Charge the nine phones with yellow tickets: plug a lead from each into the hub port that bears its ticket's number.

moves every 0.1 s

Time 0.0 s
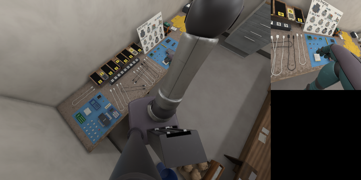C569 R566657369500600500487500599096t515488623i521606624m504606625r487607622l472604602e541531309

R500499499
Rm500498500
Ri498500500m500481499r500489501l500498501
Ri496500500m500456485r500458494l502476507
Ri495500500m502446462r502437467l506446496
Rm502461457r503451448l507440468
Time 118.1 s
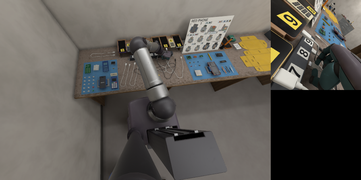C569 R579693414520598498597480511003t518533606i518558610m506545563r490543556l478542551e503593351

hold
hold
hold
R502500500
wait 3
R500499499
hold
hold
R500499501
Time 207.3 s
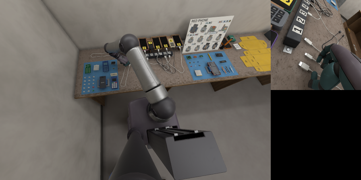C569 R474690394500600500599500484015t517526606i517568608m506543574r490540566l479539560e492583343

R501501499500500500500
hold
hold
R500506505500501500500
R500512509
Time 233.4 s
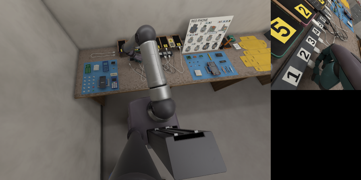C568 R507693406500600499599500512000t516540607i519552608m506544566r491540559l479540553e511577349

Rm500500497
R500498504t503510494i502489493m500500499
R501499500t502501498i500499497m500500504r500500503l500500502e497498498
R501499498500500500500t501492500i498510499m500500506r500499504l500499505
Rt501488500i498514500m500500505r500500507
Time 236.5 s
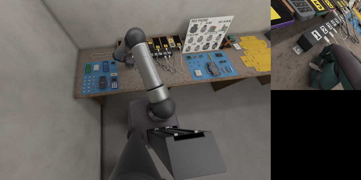C569 R485698398500600500591500542012t518528607i517567608m506544574r490540566l479539559e499576344

hold
R501503499
hold
Rt500504500i500496501
hold
Rt500504500i500496501
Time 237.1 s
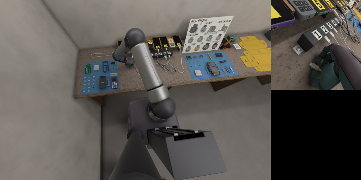C569 R485698399500600500591500542009t517530606i518564607m506544574r490540566l479539559e499577345

Ri500496501
Rt500502500i500496501
Rt500498501i500496501
Ri500496501
Rt500497500i500496501
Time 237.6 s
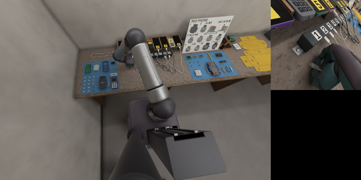C569 R485698399500600500591500542005t517531606i518559607m507544574r490540566l479539559e498577345

Ri500496501
Ri500496500
Ri500496500
Ri500496501
Rt500503499i500499499m500500499r500500499
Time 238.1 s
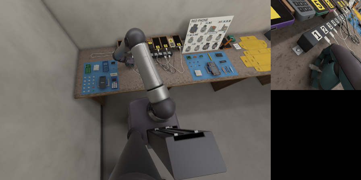C569 R485698399500600500591500542005t517529606i519555607m507544574r490540566l479539559e498577345

Rt501507498i501496498m500500497r500500497l500500498
Rt501510496i501493496
Rt501507497m500500497r500500497l501500497
Rt501507496i502491496m500500497r500500497
Rt500507496m500500497r500500497l501501498
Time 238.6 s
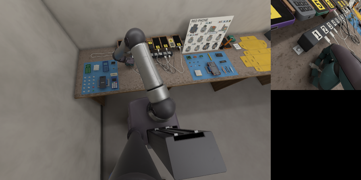C569 R485698399500600500591500542002t518533606i519557607m507544570r490540562l479540556e499577345

Rm500500497r500500497l500500498
hold
Rm500500497r500501497l500500498
hold
R500502499m500500497r500501498l500501498
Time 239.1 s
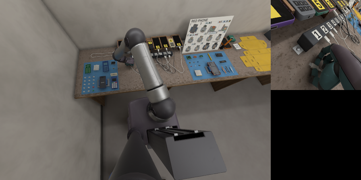C569 R485698399500600500591500542002t518533606i520557607m507544566r490541558l479540553e499577345

R500498499
R500491499m500501498r500501499
R500479499500502500500l500501499
R500466499500504500500i501489494m500501499r499501499
R496453501500507500500
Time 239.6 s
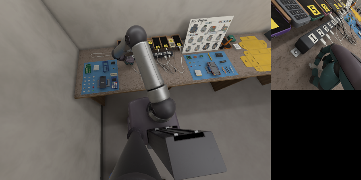C569 R485691398500600500592500540002t518534606i521556608m507545563r490542556l478542551e500574343

R490447506500511501500
R479456517501516501500
R470471527502519501500
R465487531502518501500
R468496529502514500500
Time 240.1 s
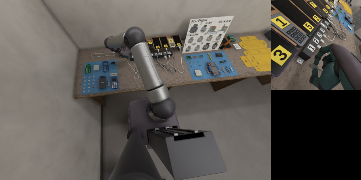C569 R475678407499600502598500519002t518534606i522556608m507545563r490542556l478542551e498575343

R475501522502509500500
R483503515
R491502508
R497501504
Rt501506496r500501499
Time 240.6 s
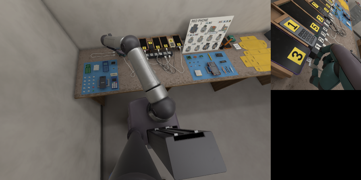C569 R469679413500600503599500513002t518534606i522556608m507545563r490542556l478542551e493586345

hold
hold
R500499499498503499500
R500499499495506497500
R500499500493508495500
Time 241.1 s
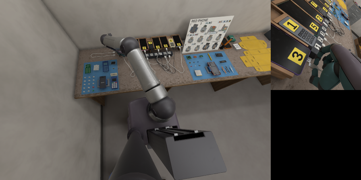C569 R469679413502600500600498509002t518534606i522556608m507545563r490543556l478542551e492589345

R500498499492509495500
R501498499494507496500
hold
hold
Rt502506497i499489493
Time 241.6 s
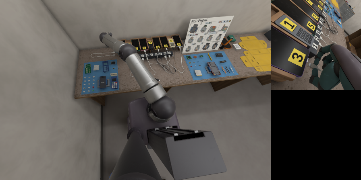C569 R469678413506600494600494502002t518534606i522556608m507545563r490543556l478542551e489600345

hold
hold
R501500501
R501500502500499500500
R501500504
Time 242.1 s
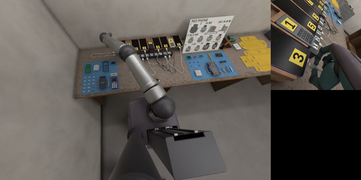C569 R469679413506600493600494503002t519533607i522556608m507545563r490543556l478542551e489601345

R501499504
R501499503
R501499502
R501499501
R501499502
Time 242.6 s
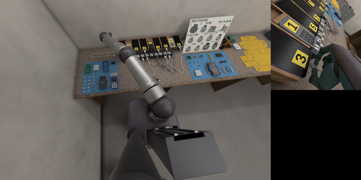C569 R468679415506600493600494503002t519533607i522556608m507545563r490543556l478542551e488604345

R501499502
R501499502500500499500
R501499502
R501499502
R501499502501500499500
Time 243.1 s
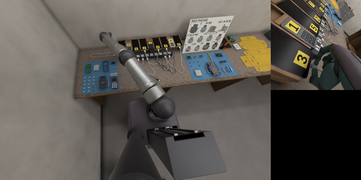C569 R468679416507600493600493503002t519533607i522556608m507545563r490543556l478542551e487609345

hold
hold
R502499500500500500500
hold
hold
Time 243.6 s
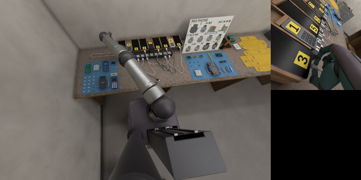C569 R468679416508599494600492503002t518533607i522556608m507545563r490543556l478542551e486611345

hold
R502499500500500499500t503510494i500486490
R502499501t503511494
R502499500501500499500
R502499500501500499500
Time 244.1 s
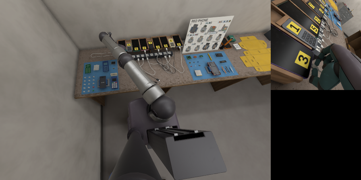C569 R468679417509599494600491503002t519534606i519556608m507545563r490543556l478542551e485615344

hold
hold
hold
hold
hold
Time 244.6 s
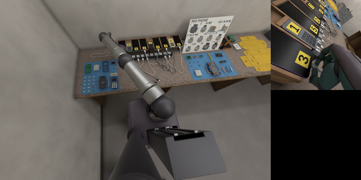C569 R468679417509599494600491503002t519534606i519556608m507545563r490543556l478542551e485616344

hold
hold
hold
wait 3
R503499498t501506497i501492495
R503499497t500501500i500499500
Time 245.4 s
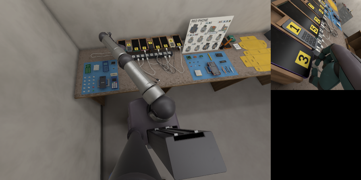C569 R468679417510599494600491503002t519534606i519556608m507545563r490543556l478542551e485616344

R504499496t500498500i500502500
Rt500495501i500504500
Rt500495500i500504500
Ri500503500
R502499495501498502500t500501500i500504500m500499503r500499502l500499502
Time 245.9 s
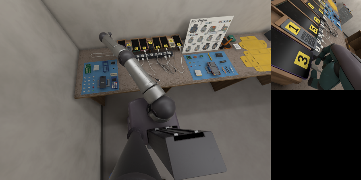C569 R469679416509599494600491503010t519528607i519561608m507545563r490543556l478542551e486610344

R503499491502495504500t499502500i499503500m500499506r500499504l501498503
R504499487503493507500m500500506r500497505l501498505e516438502
R504500484504492508500m500500506r500499506l500499503e516441499
R503500485503493507500m500499505l500500502e512455496
R503500490502496505500t499501500r500501503l500500502
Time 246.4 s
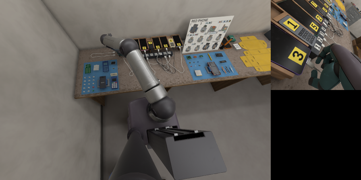C569 R469679412502600499599498511009t518530607i518563608m507544572r490540563l478539556e491589345

Rm500500502r500500502
Rr500500502l501500502
R501499498t500505500i501495500l501500502
hold
Ri500494500
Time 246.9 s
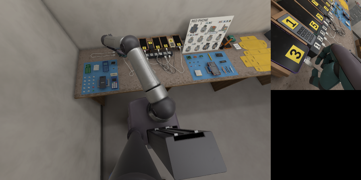C569 R469679411500600500599500513003t518534607i519560608m507544574r490541566l479539559e493586344

Ri500495500
Ri501495500
Rt500497499i501494499
Ri501495499
Rt500497500i501495499
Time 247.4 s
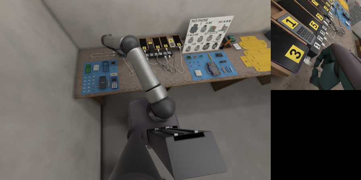C569 R469679411500600500599500513000t518534606i519552608m507544574r490541566l479539559e493586345

Rt500499500i500498499
Rt500504499i500498498
R501499500t501509497i501494496m500500497r500500497l500500498
R501499502t501513494i502491494
R501499504t501513494i502490494m500500497r500500497l501500497
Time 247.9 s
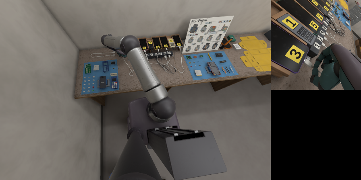C569 R469679411500600500599500513000t518536606i520549606m507544571r490541564l478539558e493586345

R501499505i502489493m500500497r500500497
R501498506t501513493m500500497l501501498
R501498507t502514493i503488492m500500497r500500497l500501498
R501497507t502514492m500500497l500500498
Ri503488491m500500497r500501497l500500498
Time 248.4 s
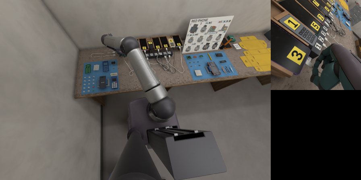C569 R469679413500600499599500513000t517536607i520549608m507544567r490541560l479540554e492588345

Rt502514492m500500497l500501498
Rr500501498l500501498
Rm500501498r500501498
Rl500501499
R501498503
R502498499t501509494i501495494m500500502r500500502l500500501
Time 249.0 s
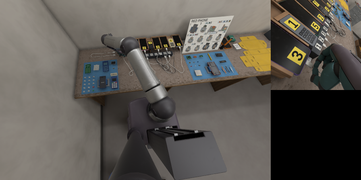C569 R469679413500600499599500513000t517537607i519549608m507545563r490542556l478542551e492589346

R503498495500500500500t500498498i499508499m499499507r500499504l501498503
R502498495t500490500i498518500r500498508l500499505
R501498497t500488502i496519501m500499508l500499504
R499499496i497511501
R498497497t500497499r500500502l500500502
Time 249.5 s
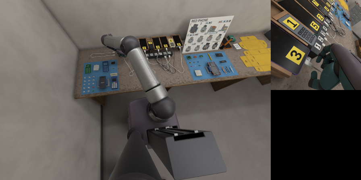C569 R469679411500600499599500513014t517526608i517568607m507543573r490540564l478540556e493587345

R499493497t500500499
R501487496l500500502
R503481486500503500500l501499502
R506479475501507500500
R515483461501516500500
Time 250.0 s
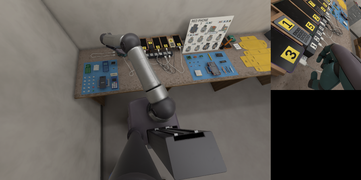C569 R469674408500600499599500510015t517526606i517568608m507543574r490540566l479539559e494581343

R525490453500525500500
R537496456500534500500e520475498
R545498462500539500500
R549499469499542500500e536487508
R551499471499543500500e547491513
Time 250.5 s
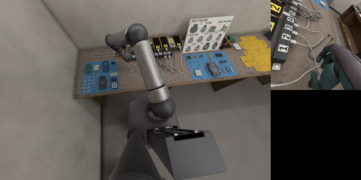C569 R483672392500600501594500467015t517526606i517568608m507543574r490540566l479539560e502570343

R552500472499543500500e559495516
R552499472499543500500e568497515
R552499472499542500500e575499512
R551499472499542500500e576499506
R551499473500542500500e578500500
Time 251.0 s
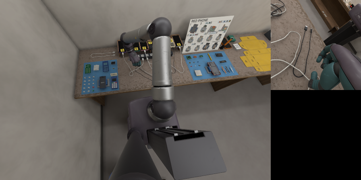C569 R503672381500600500559500419015t517526606i517568608m507543574r490540566l479539560e529568347

R551499473500542500500e581502494
R551499473499542500500e585505488
R551499472499542500500e588509481
R551499472499542500500e589512473
R551499472500542500500e587513465
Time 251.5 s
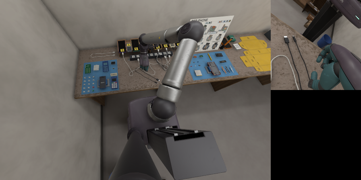C569 R523672370500600500504500400015t517526606i517568608m507543574r490540566l479539560e563570342

R551499473500542500500e582512457
R550502473500542500500e573509451
R548513473500538500500e564515452
R544525475500532500500e555523458
R533536479500521501500
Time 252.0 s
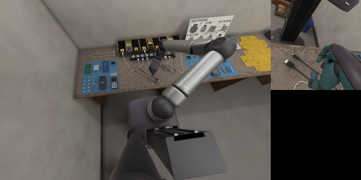C569 R543675360500600500451500413015t517526606i517568608m507543574r490540566l479539560e592575324

R523541485
R513537490500504500500
R508529494
R504518496
hold
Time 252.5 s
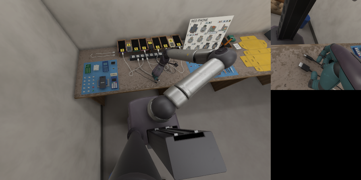C569 R549689356500600500443500418015t517526606i517568608m507543574r490540566l479539560e598584322

R500503498500500500500
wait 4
R499499499
hold
hold
R502505500
R504512500
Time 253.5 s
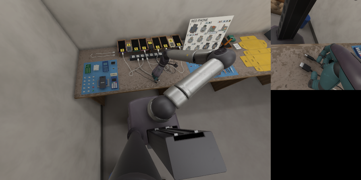C569 R549690355500600500443500418015t517526606i517568608m507543574r490540566l479539560e598585322

R505516499
R504516499
R503512498
R502508499
R502504500
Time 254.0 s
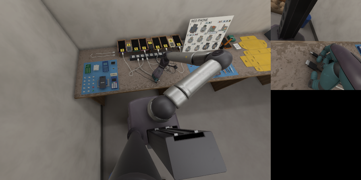C569 R551696355500600500443500418015t517526606i517568608m507543574r490540566l479539560e599588323

R503503502
R504502504
R504503504
R503505503
R502507501
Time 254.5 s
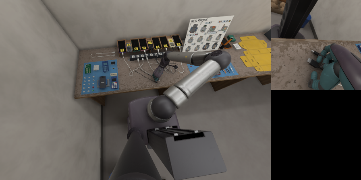C569 R552697357499600499443499418015t517526606i517568607m507543574r490540566l479539560e599590324

R501507500
Rt500505500
hold
hold
hold
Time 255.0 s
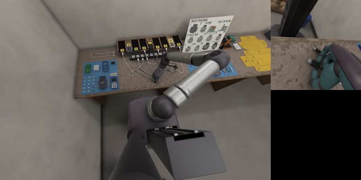C569 R552698357500600499443499418011t517530606i517568607m507543574r490540566l479539560e599590324

hold
hold
Rt500499500i500498500
Rt501504498i501494498m500500498r500500498l500500498
Rt501509496i502490496m500500497r500500497
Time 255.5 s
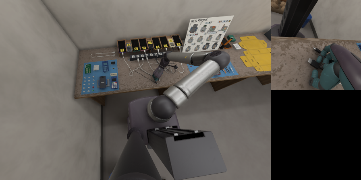C569 R552698357500600500443500418008t517531605i518565606m507543573r490540565l479539559e599590324

Rt502511496i502490496m500500497l501500497
Ri501492498m500500497r500500497
Rm500500497r500500497l501501498
Rt501509497i501491498m500500497r500500497l500500498
Rt501510496i502490497m500500497r500500497l500500498
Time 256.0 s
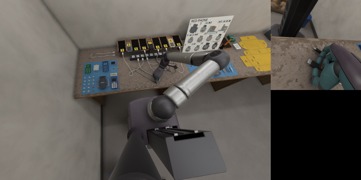C569 R552698357500600499443499418003t518534605i518562606m507543569r490540561l479540555e599591324

Rm500500497l500500498
Rm500500497r500501497l500501498
R500502499
R500499499m500501498l500501498
R500494500t500510495r499501499
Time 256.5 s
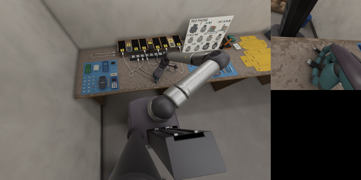C569 R552698357500600499443499418003t518534605i519562606m507544564r491541557l479541552e599590324

R501486502501496500500
R502478504501490500500t500512495i501489495m500501499r499502499l500501499
R504475507500481500500
R505478510500472500500
R506481512500465500500
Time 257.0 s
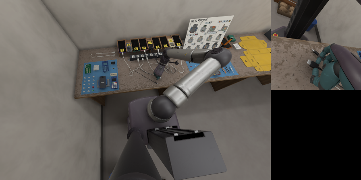C569 R554691359499600500458500409004t517535606i518562608m507545563r490543556l478542551e596586325

R507483513500462500500
R506484513500460499500t502511494i503488493
R503486514500460499500
R499488514500460499500
R494489514500460500500
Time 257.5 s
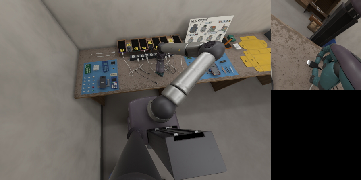C569 R556685365499600500511500401003t518535606i520562608m507545562r490543556l478542551e588583332

R491490514500460500500
R488491514500460500500
R487492514500461500500
R487492514501461499500e482493510
R487492514501461499500
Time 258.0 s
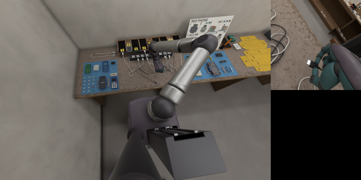C569 R552682371499600500562500422003t518535606i520562608m507545562r490543556l478542551e579579338

R487492514501460500500
R485493514500460500500
R481493514500460500500
R473494514500460500500
R463496514501460500500
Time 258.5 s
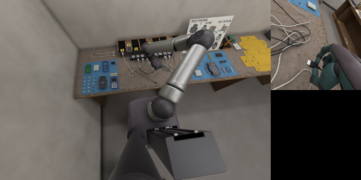C569 R545679377499600500594501467003t518535606i520562608m507545562r490543556l478542551e573575340

R455497513501461500500e475498512
R448498513501461500500e473500513
R444500514500464500500e470504515
R439503516500469500500e464509518
R436507518500480500500e458517522
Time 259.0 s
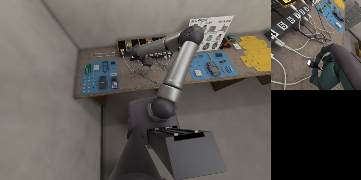C569 R524679383500600499598501519003t518535606i520562608m507545562r490543556l478542551e562575345

R435511520501492500500
R437516522501502500500
R441521525501508500500
R452524527501510500500
R466526528501510500500
